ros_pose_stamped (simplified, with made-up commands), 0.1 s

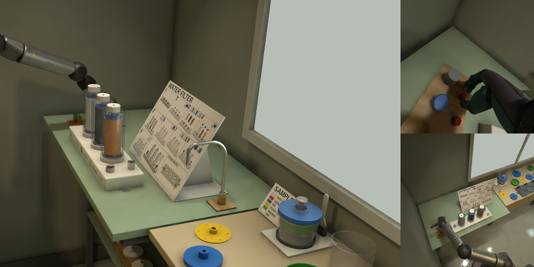R 703 317 35, 2 0 -100, 99 -11 2, 20, tips 15 30 125, 24 64 126, 6 65 126, -10 40 66, -22 39 59. Base. Camera 90 -1597 744, 46 82 -35, 89 -46 8
pose: {position: {x: 0.7030, y: 0.3173, z: 0.0346}, orientation: {x: 0.744, y: 0.668, z: 0.009, w: 0.008}}
gripper: {position: 0.0198}
thumb: {thumb_x: 0.0152, thumb_y: 0.0295, thumb_z: 0.1246}
index: {index_x: 0.0237, index_y: 0.0640, index_z: 0.1256}
middle: {middle_x: 0.0065, middle_y: 0.0646, middle_z: 0.1256}
ring: {ring_x: -0.0098, ring_y: 0.0402, ring_z: 0.0660}
little: {little_x: -0.0215, little_y: 0.0392, little_z: 0.0594}
base: {forward: 0.0000, left: 0.0000, turn_left: 0.000}

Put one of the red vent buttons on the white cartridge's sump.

pose: {position: {x: 0.7031, y: 0.3182, z: 0.0295}, orientation: {x: 0.741, y: 0.672, z: 0.012, w: 0.011}}
gripper: {position: 0.0106}
thumb: {thumb_x: 0.0152, thumb_y: 0.0345, thumb_z: 0.1246}
index: {index_x: 0.0237, index_y: 0.0580, index_z: 0.1256}
middle: {middle_x: 0.0065, middle_y: 0.0586, middle_z: 0.1256}
ring: {ring_x: -0.0096, ring_y: 0.0403, ring_z: 0.0654}
little: {little_x: -0.0210, little_y: 0.0385, little_z: 0.0595}
base: {forward: -0.0001, left: 0.0000, turn_left: 0.000}
